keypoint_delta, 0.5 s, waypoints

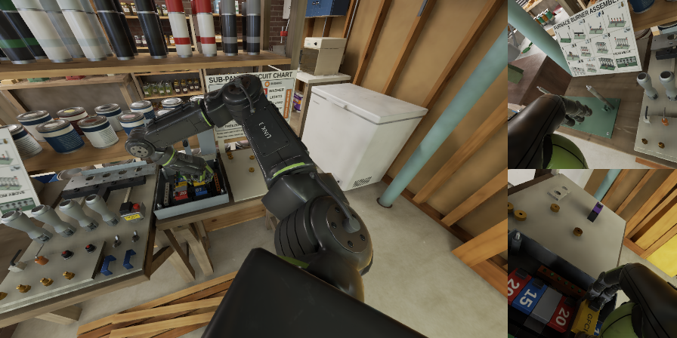R -199 426 444, -1 100 7, 96 -1 29, 34, tips 15 23 124, 24 72 125, 6 72 125, -11 43 56, -22 42 51. L -549 211 60, 0 100 0, 88 0 -48, 96, tips 15 12 123, 21 -106 124, 4 -106 125, -13 -107 122, -28 -104 102. Base. Head -61 40. Camera 1356, 0 64 77, 100 0 0

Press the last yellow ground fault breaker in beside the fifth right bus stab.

R500504502514500504486500496t504532490i498483495m500484495r501499501l501500501 L501500500499499500499499500 B500500500
